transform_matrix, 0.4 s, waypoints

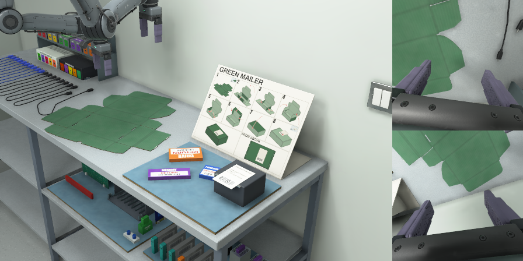R 503 -5 1181, 0 0 -100, 0 100 0, 94. L 382 218 1000, 0 0 -100, 0 100 0, 94. Base. Camera -450 -1553 1701, 54 70 -47, 80 -61 1
right matrix: -1.000 0.000 0.001 0.503 0.000 1.000 0.000 -0.005 -0.001 0.000 -1.000 1.181; gripper: 0.094
left matrix: -1.000 0.000 0.000 0.382 0.000 1.000 0.001 0.218 0.000 0.001 -1.000 1.000; gripper: 0.094
base: 0.000 0.000 0.000

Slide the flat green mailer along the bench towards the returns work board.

right matrix: -1.000 0.000 0.000 0.502 0.000 1.000 -0.001 -0.005 0.000 -0.001 -1.000 1.181
left matrix: -1.000 0.000 0.000 0.381 0.000 1.000 0.000 0.217 0.000 0.000 -1.000 1.000
base: 0.020 0.022 -0.011
